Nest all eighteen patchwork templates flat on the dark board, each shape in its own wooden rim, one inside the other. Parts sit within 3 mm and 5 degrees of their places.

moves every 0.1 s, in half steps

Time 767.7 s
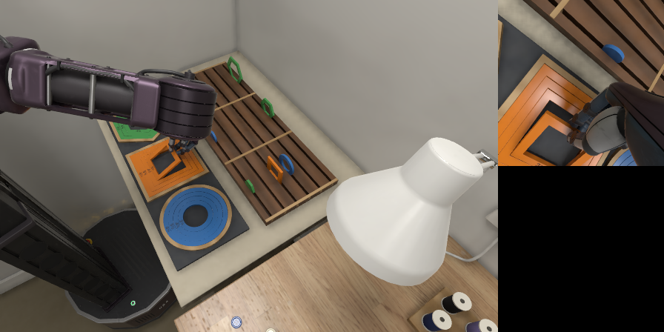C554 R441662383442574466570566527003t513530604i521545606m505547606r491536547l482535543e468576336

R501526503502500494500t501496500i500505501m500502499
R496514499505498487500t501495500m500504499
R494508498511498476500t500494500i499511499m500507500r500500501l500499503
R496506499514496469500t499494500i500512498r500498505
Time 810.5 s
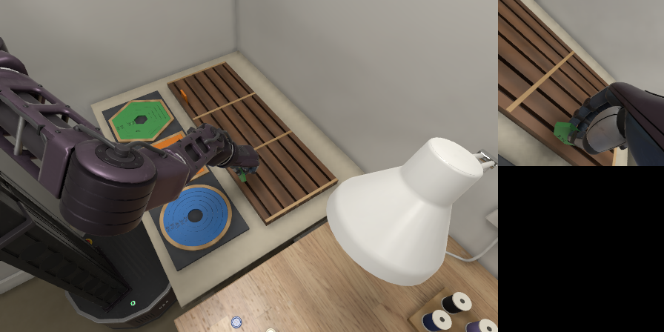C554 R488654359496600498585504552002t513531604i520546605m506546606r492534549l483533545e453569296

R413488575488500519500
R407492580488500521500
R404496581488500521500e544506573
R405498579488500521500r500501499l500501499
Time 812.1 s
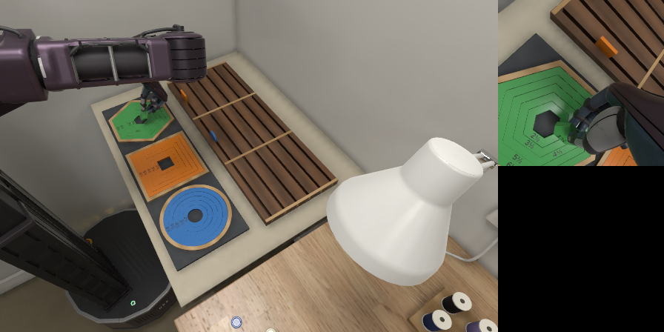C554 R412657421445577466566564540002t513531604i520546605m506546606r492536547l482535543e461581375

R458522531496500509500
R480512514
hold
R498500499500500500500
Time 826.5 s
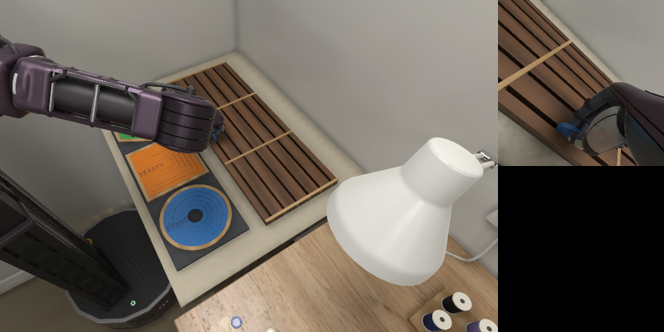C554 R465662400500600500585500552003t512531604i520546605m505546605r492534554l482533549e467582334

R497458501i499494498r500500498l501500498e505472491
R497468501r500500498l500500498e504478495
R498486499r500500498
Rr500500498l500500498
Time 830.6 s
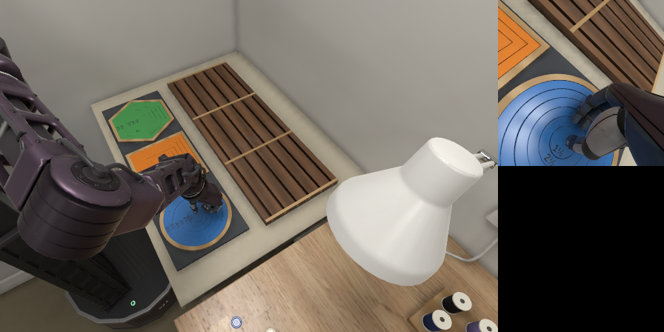C554 R462665338467592481579538548014t513526604i520553605m505553605r492534552l482533548e447568289

R489502496r500500503
R491500496l500500501
R494500498l500500501
Rr500500501
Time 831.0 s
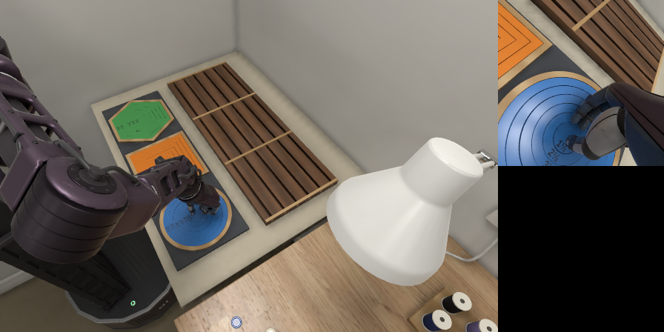C554 R460665337468593481579538548014t513526604i520553605m505553605r492534554l482533550e446567289

hold
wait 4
R500500504
hold
hold
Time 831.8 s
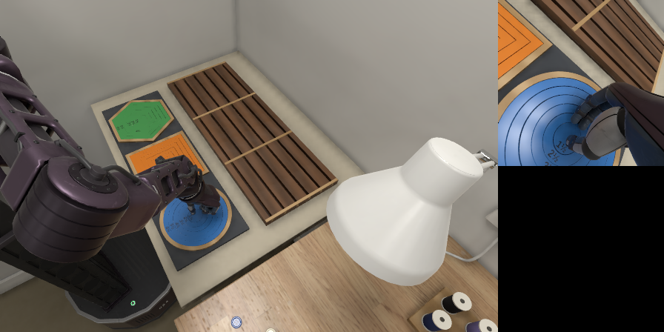C554 R460666338467593481579538548014t513526604i520553605m505553605r492534555l482533550e446568289

hold
R505484515501500498500
R514470531501500496500t500493500i500507500m500507500
R526458555502500494500t500484500i500515500m500515500
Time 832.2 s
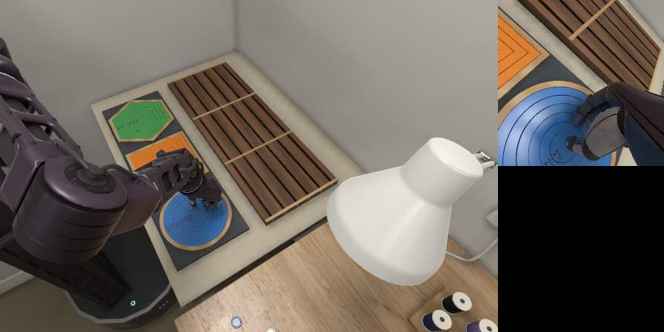C554 R462662341469593482580536548020t513523604i520556605m505556605r492534555l482533550e446567289

R534454578505500493500
R537454592505500491500t500490500
R537456594505498491500
R536458595505498491500
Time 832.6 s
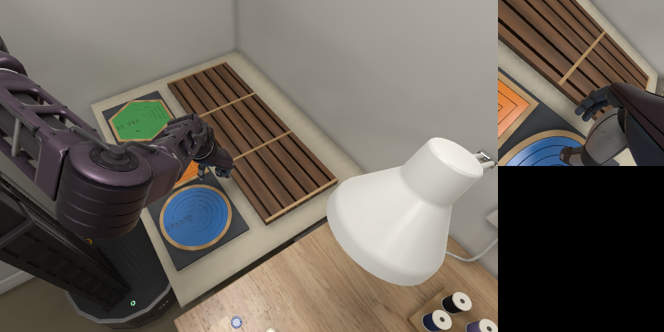C554 R470653359474595485581530550044t513511604i520568605m505568605r492534555l482533550e452568295

R536460595505500491500
R535462597506500490500
R537464598504500489500
R536466595504500491500
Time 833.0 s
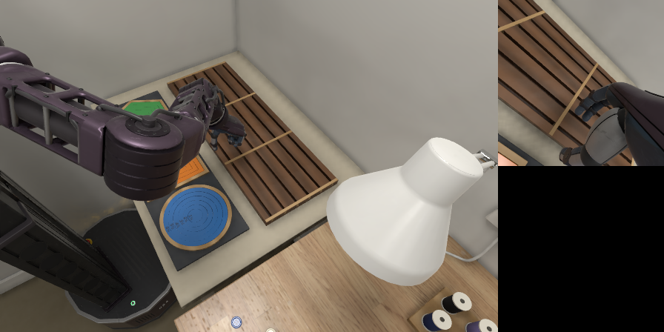C554 R477647375480597488583524550045t513511604i520568605m505568605r492534555l482533550e460570308

R535470593505500491500
R528478577505500491500e525494561
R519488557e518494548
R507494531
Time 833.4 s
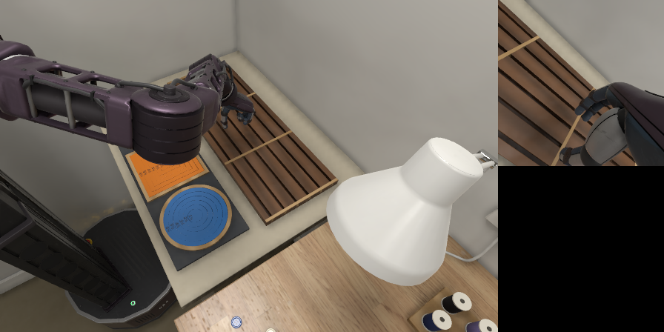C554 R484642392484598490584518551045t513511604i520568605m505568605r492534555l482533550e466569320

hold
hold
R498498499
hold
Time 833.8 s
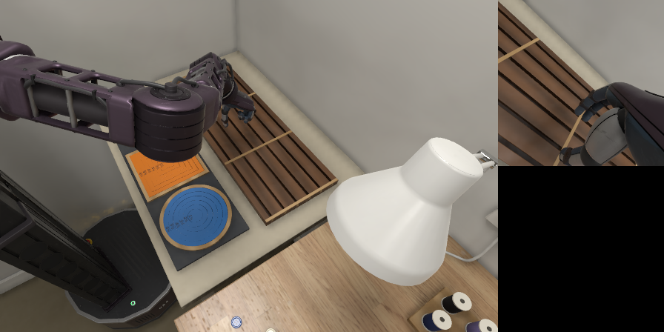C554 R484642392485598490584518551045t513511604i520568605m505568605r492534555l482533550e466569321

hold
hold
hold
hold
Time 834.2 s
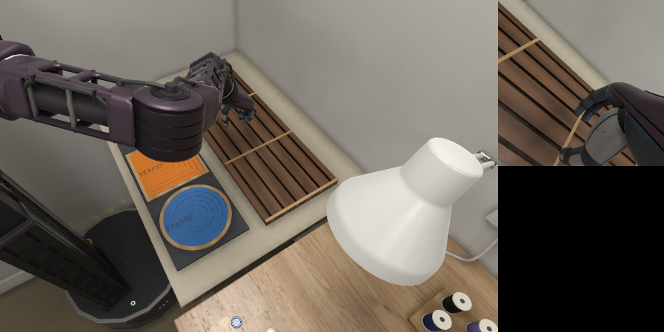C554 R484642392485598491584518551045t513511604i520568605m505568605r492534555l482533550e466569321

hold
hold
hold
hold
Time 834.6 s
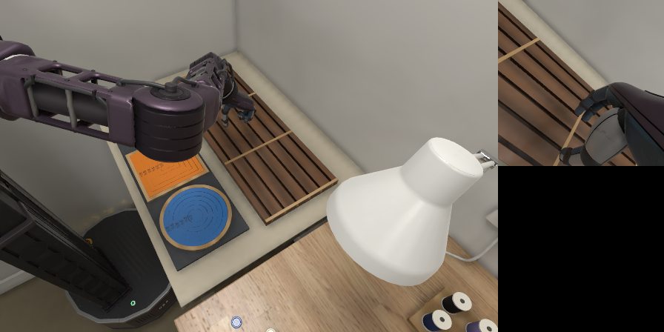C554 R484642392485598491584518551045t513511604i520568605m505568605r492534555l482533550e466569321

done
